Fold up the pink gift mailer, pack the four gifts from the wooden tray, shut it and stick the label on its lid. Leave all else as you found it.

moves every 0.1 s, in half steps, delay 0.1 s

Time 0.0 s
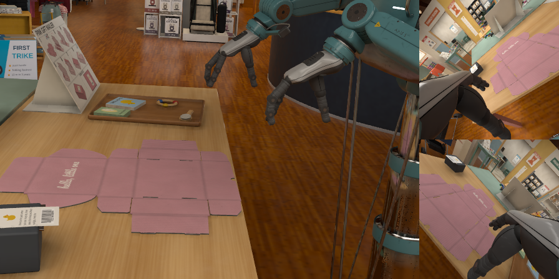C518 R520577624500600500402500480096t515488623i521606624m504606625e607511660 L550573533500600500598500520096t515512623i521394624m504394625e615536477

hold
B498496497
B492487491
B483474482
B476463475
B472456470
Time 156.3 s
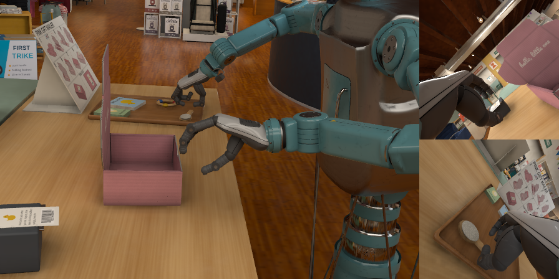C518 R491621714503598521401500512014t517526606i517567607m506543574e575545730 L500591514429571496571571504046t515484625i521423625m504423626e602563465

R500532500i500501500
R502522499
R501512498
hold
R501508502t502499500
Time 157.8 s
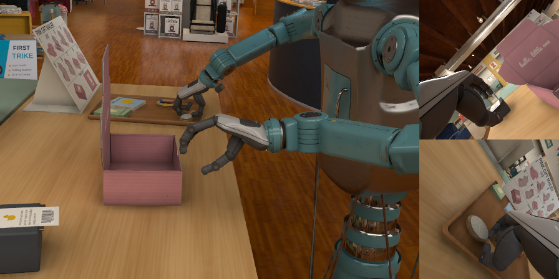C518 R491628714502598520401500511006t516530607i518559609m506543575e574550729 L500591514429571496570571505046t515484625i521423625m504423626e602563465

Rt501504498i501496497m500500497
Rt501505497i501494496
Ri501494497m500500497
Rm500500497
Rm500500497
hold
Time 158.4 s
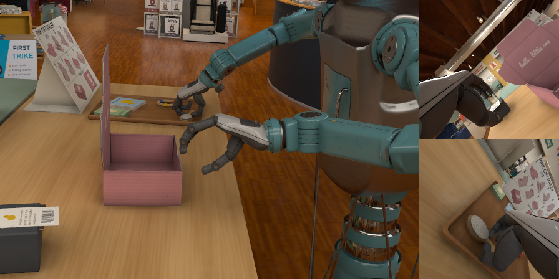C518 R491628714502598520401500511005t517531607i518560608m506543570e574550729 L500591514429571496570571504046t515484625i521423625m504423626e602563465

Rm500500497
hold
R500502500m500500497
R500494500
R499486502m500500497
R499480502t501503497i501495497m500501498
R500464500t500501498i501496498
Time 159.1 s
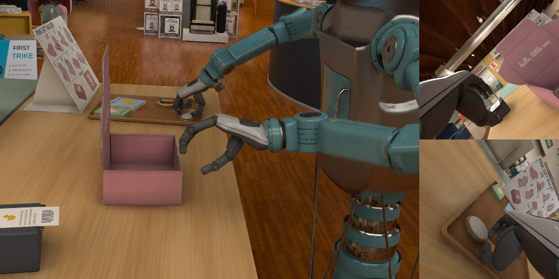C518 R491627714503598520401500511005t517531607i518560608m506543565e574549729 L500591514429571496571571504046t515484625i521423625m504423626e602563465

R500438500t500500499i501497498m500501501
R498420487500496500500t499500499m500500502
R496420463500488500500
R493440438500480500500m500500502
R489466414500472500500
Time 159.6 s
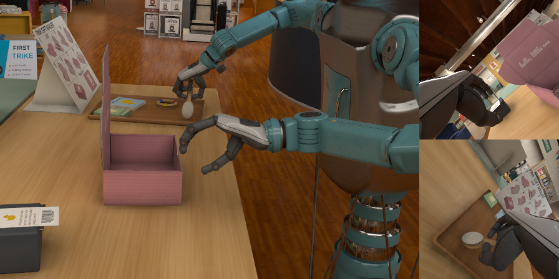C518 R490610711501598521400500507006t518531606i519560608m506544565e575537730 L500591514429571495570571504046t515484625i521423625m504423626e602563465

R485486398500466500500
R485492394500464500500
R485492392500464500500
R485492392500464500500
R485494392500466500500
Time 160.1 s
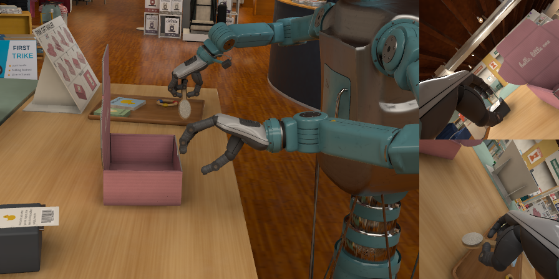C518 R487605684495598520403500477006t517531606i519560608m506544567e569557726 L500591514429571495571571504046t515484625i521423625m504423626e602563465

R485494392498466499500
R487494392498464499500
R487494394500464500500
R485494394499464502500
R485494394500464500500
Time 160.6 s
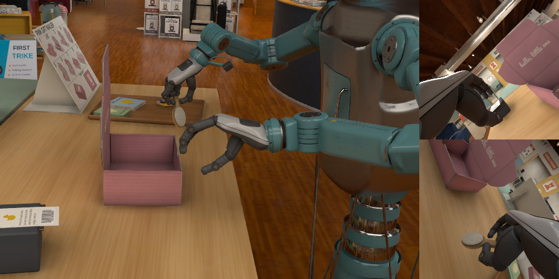C518 R482603655489598518415500447006t517531606i519560608m506544567e554573713 L500591514429571495570571504046t515484625i521423625m504423626e602563465

R487494394498466499500
R487492394498466499500
R487492394500464500500
R487494394499464502500
R487494394498464501500
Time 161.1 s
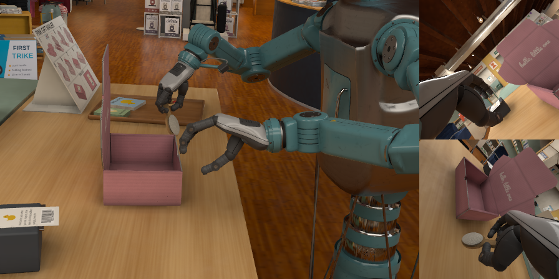C518 R478601626484598513438501422006t517531606i519560608m506544567e538578694 L500591514429571495570571505046t515484625i521423625m504423626e602563465

R487494394498466499500
R485492394500466500500t500502499i500497499
R485492392499464502500t500501499
R485492394498464501500t500502498i500496498m500500499
R485494394498466499500i501495498
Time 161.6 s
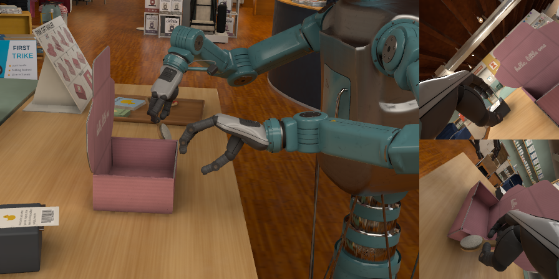C518 R474599596481598507467500406006t517531606i518560608m506544567e526576672 L500591514429571495571571505046t515484625i521423625m504423626e602563465

R487492394500466500500t500503498i501495497m500500498
R487492394499464502500i501494497m500500498
R485492398499466502500t501505499i501494498m500500498
R485496400500468500500e495440395
R488496418500472500500t500501502i499500502m500499510e499436408
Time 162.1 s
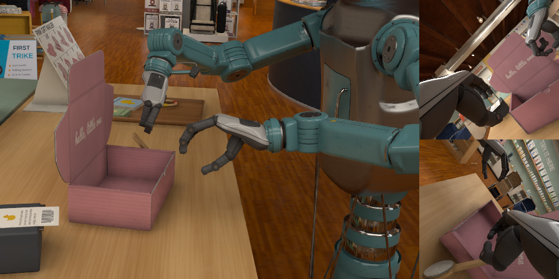C518 R470597568480598500499500400000t517534604i519554606m506544564e520567646 L500591514429571495571571505046t515484625i521423625m504423626e602563465

R491496458499486502500t500502502i500498502e502460451
Rt500502501
Rt500504500
Rt500505500
Ri500499500
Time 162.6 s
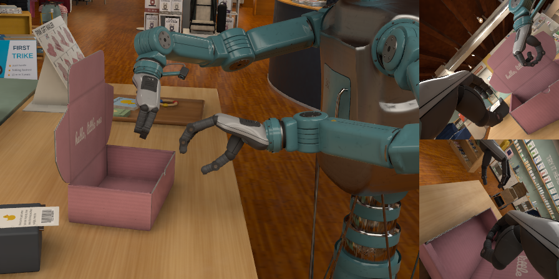C518 R469597557479598498512500401000t518538606i519552608m506543574e520558633 L500590514429571495570571504046t515484625i521423625m504423626e602563465

R496500513494502498500t500499500 L489502495502502494500t500505500i500495500m500495500
R489500545481506493500t500501498i500497498m500500499e490522564 L468506489509506482500t500510500i500490500m500490500
R482502570473510486500t500502498m500500497e491534591 L451510484514510473500t500515500i500485500m500485500
R479504579469512485500t501504498i501496498 L447510481515512471500t500516500i500485500m500485500
R480504576469512485500t500502499i500498499m500500497 L448510479516512471500
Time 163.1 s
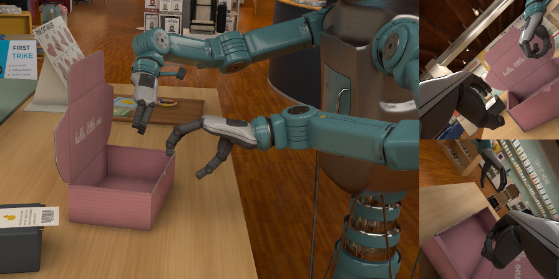C518 R467597564484598487507488401000t518539606i519551607m506543572e519562644 L494592512438578502578562505065t515493625i521413626m504413626e599561464

R480506576469512485500m500500497 L446508478517510470500
R482520570471510485500 L445508480517510470500
R483546558474508488500 L445510480517512470500
R487568538481506493500 L445512480516512471500
R494580513491504495500 L445512480516510471500
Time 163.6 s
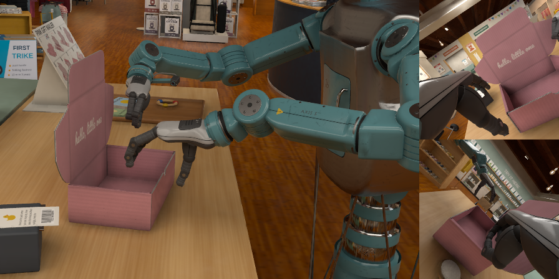C518 R462601582494592462495461408000t517540606i519551607m507543569e523574661 L480596507463591520593537504086t515504625i521403626m504403626e586559465

R499582496 L445512480515510471500
R499580489t500501499 L445514480515512471500
R498566493 L448524485516512471500
R499546498 L450542492516510471500
R501528498 L462558502512508479500
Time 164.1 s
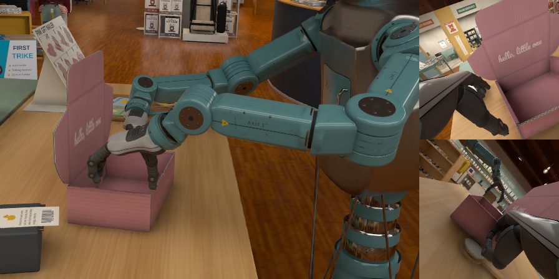C518 R461622583495590458492457410000t517539606i519551607m507543568e526580654 L467600502491593537599510497086t515504625i521403626m504403626e566560474

L480572513505504489500
R500502500 L496574522e485522523
L503560526498500499500
R500500506 L505538526
R502500521 L505518524500498500500
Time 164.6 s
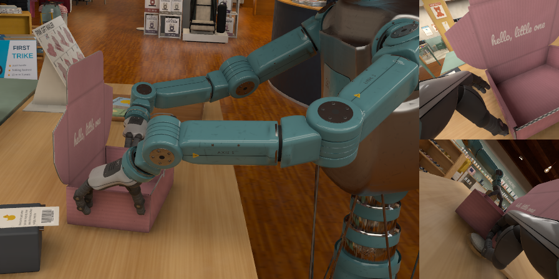C518 R461625583495591458492458410000t517539606i519551607m507543568e526579652 L462616507503591542600500493086t515504625i521403626m504403626e556566484

R504500538500498500500 L509506527500496500500
R507500556500496500500 L513500535500494500500t501499500
R506500566500494500500 L518500538500492500500
R507500571i501499499 L519500541500492500500
R506500573500496500500 L519500543500492500500i501501500
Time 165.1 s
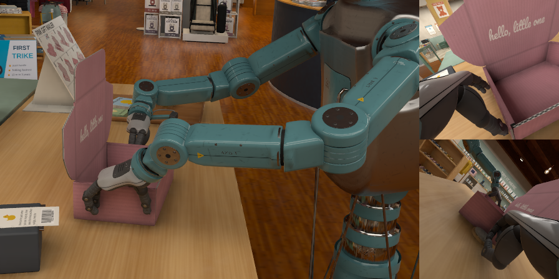C518 R463626594496591458495458409000t517539606i519551607m507543568e528582661 L465619515501591542600500497086t515503625i521402625m504403626e559567482

R508500573500496500500 L518500545500492500500
R507500571500494500500 L520500547502492501500
R507500571 L522500548502490501500
R507500571500496500500 L522500548501490498500
R507500571500494500500 L521500550501492498500
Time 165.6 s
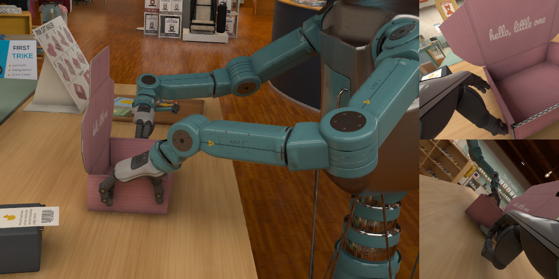C518 R464625614497591458498458409000t517539606i520551607m507543568e530582672 L470619527497591542600501505085t515503625i521403625m504403626e563568480

R507500571 L521500552500492500500
R507500571501496498500 L521500552500490500500e498510506
R507500564501496498500 L520500547500490500500
R503500549500496500500 L514500537500494500500
R503500532 L509500526500496500500
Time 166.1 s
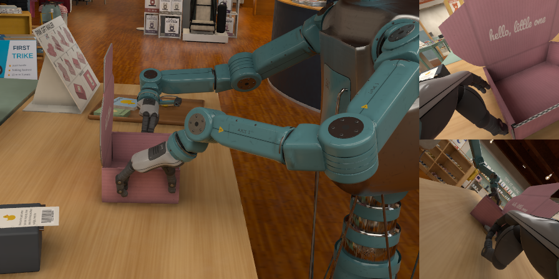C518 R466625632499591458502458409000t517539606i520551607m507543568e532581680 L476619540494591542599500514085t515503625i521403625m504403626e563571481

hold
L501500502
R500500500
hold
R498490501504500499500t501501500i499500500 L504490487i499500500
R496466501509504498500t500495501i499506501m500500502e504490524 L509470461497500503500
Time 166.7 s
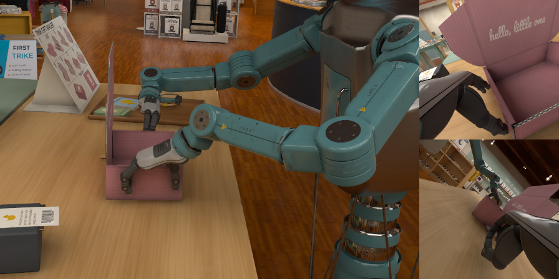C518 R467625637500591458503458409000t517539606i520551607m507543568e531580681 L477619544493591542599500516085t515503625i522403625m504403626e562573482

R493454502517506499500t500490500i498514501m500500505 L518458445493498510500
R490464505525510499500t500487500i498516500m500500505 L528456452486498521500
R488476507532512499500t500490501 L537462465482498528500
R488482507532512497500t500495501 L537466471479498531500
R486482506532512497500 L537468473479496531500
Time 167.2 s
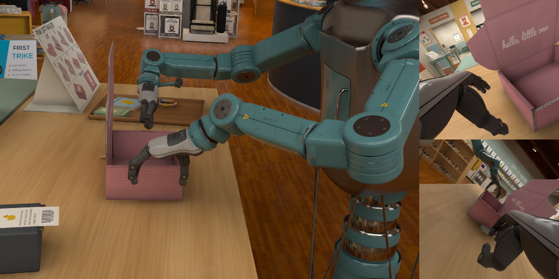C518 R465617638499597476496476403013t517527606i518567608m507543573e532576687 L482609532479592533597516517085t515503625i521403625m504403626e572568473

R486482506532512497500 L536468475479496529500
R488486505528510498500 L536468475479498529500
L536468475479498529500
R498498501 L536470475479496529500
R499500502500500500500 L534470474479496531500
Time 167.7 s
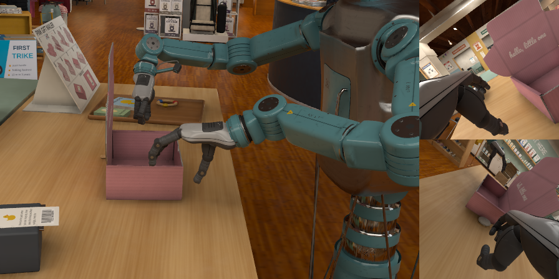C518 R462613641500600500487500401015t517525607i517569608m507543574e528570687 L491600524453587513588546513085t515503625i521403625m504403626e586565467

L532470474479498531500
L529470471479498531500
L521476477483498524500
L510488488492498512500
hold
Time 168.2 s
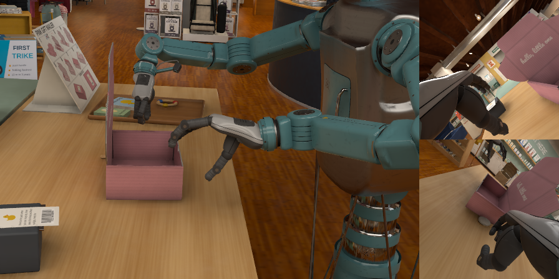C518 R462613641500600500487500401015t517525607i517569608m507543574e528570687 L499592517431572497572569504085t515503625i521403625m504403626e596561464

hold
hold
R487512486500486500500
R476524474500472500500
R473526469500470500500
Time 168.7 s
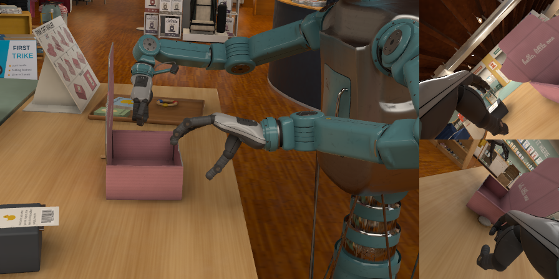C518 R460615639500600500494500400015t517525607i517569608m507543574e527570684 L499591517430571496571571504085t515503625i521403625m504403626e597561464

R474524474502472501500
R479520477502476501500
R490510485502486501500
R499504496502494501500
hold
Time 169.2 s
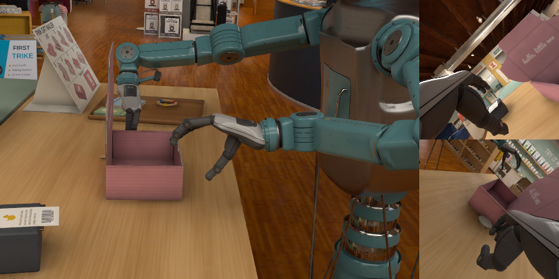C518 R455620633500600500514500401015t517525607i517569608m507543574e517558660 L499591516430571496571570505085t515503625i521403625m504403626e597561464

hold
hold
hold
hold
R499502502e498492491
Re497490489
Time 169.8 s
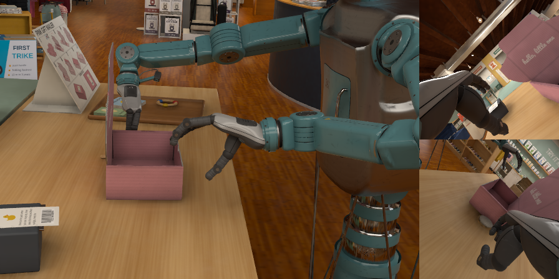C518 R455620633500600500514500401015t517525607i517569608m507543574e516558660 L499591516430571496571571504085t515503625i521403625m504403626e597561464

hold
hold
hold
R502500501e507520525 B501500500
R507500504e514534546 B503500501
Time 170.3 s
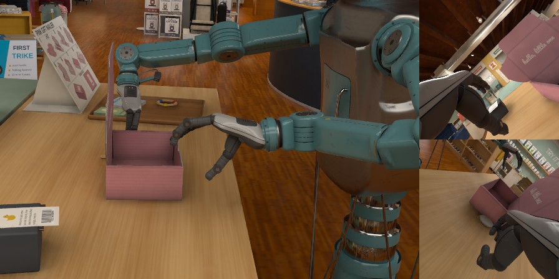C518 R455620634500600500514500401015t517525607i517569608m507543574e516556658 L499591516430571496571571504085t515503625i521403625m504403626e597561464

R512502508 B505500501
R515500506498502499500 B507500502
R519500507 B509501502
R523500509 B511501503
R526502512 B512501503
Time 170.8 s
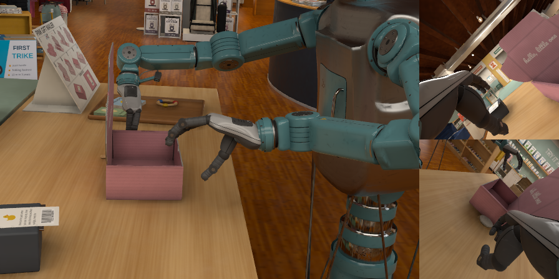C518 R455620634500600500514500401015t517525607i517569608m507543574e517565669 L496591515430571496571571505085t515503625i521403625m504403626e594561463

R528500512500502500500 B512501503
R528500512 B513501503
R528500512 B513500503
R526502512 B512500503
R524500509 B511501503
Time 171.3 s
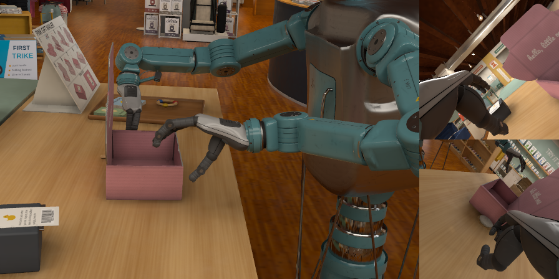C518 R455620634499600500514500401015t517525607i517569608m507543574e515571678 L490591513430571495571571506085t515503625i521403625m504403626e589561462

R523498507500502500500 B510501502
R519500507 B508501502
R514502508 B507500502
R511500505 B505500501
R506500502
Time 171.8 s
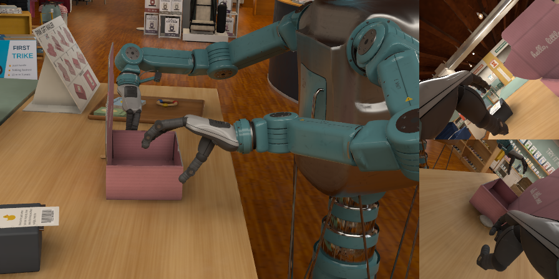C518 R455620634499600500514501401015t517525607i517569608m507543574e514574683 L486591511430571494571571506085t515503625i521403625m504403626e585561461

B501500500
hold
hold
hold
hold
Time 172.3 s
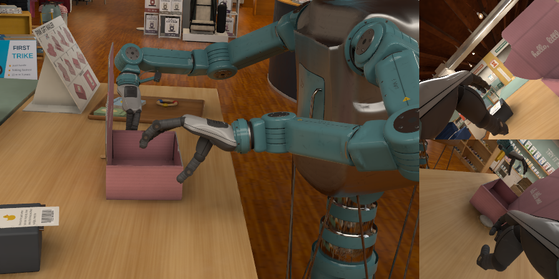C518 R455621634500600500514500401015t517525607i517569608m507543574e513574684 L485591510430571494571570506085t515503625i521403625m504403626e584561461

R488512478500486500500
R477522456500474500500
R484518448500480500500
R499508452500492500500
R504502455
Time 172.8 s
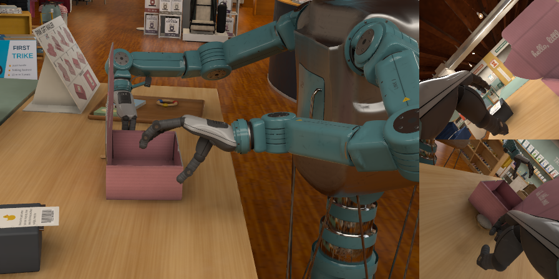C518 R452624626500600500526500404015t517525607i517569608m507543574e508573673 L485591510430571494571570506085t515503625i521403625m504403626e584561461

R506502456
R505500454
R506500458
R499502473
R495504490i499500500
